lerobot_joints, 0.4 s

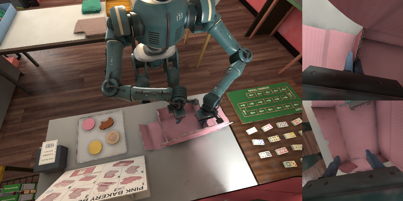R joints 67 19 -74 91 69 -96 -24, 460 -35 124, 1 5 -100, 100 3 1, 75. L joints 63 31 -84 88 56 -74 61, 519 133 25, 23 0 -97, 2 -100 0, 3. Torso joints 368. Base. Camera 729 -233 831, -48 12 -87, 26 97 -1
{"right_j1.pos": 67.4, "right_j2.pos": 19.3, "right_j3.pos": -73.5, "right_j4.pos": 91.5, "right_j5.pos": 69.5, "right_j6.pos": -95.8, "right_j7.pos": -23.9, "right_grip.pos": 68, "left_j1.pos": 63.4, "left_j2.pos": 31.0, "left_j3.pos": -84.3, "left_j4.pos": 87.6, "left_j5.pos": 56.0, "left_j6.pos": -74.1, "left_j7.pos": 60.7, "left_grip.pos": 2, "t1.pos": 368.0, "forward.pos": 0.0, "left.pos": 0.0, "turn_left.pos": 0.0}

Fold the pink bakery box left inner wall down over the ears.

{"right_j1.pos": 64.9, "right_j2.pos": 32.5, "right_j3.pos": -72.5, "right_j4.pos": 104.4, "right_j5.pos": 70.6, "right_j6.pos": -97.6, "right_j7.pos": -24.5, "right_grip.pos": 68, "left_j1.pos": 63.0, "left_j2.pos": 30.5, "left_j3.pos": -84.3, "left_j4.pos": 86.0, "left_j5.pos": 57.0, "left_j6.pos": -73.7, "left_j7.pos": 59.6, "left_grip.pos": 2, "t1.pos": 367.2, "forward.pos": 0.0, "left.pos": 0.0, "turn_left.pos": 0.0}
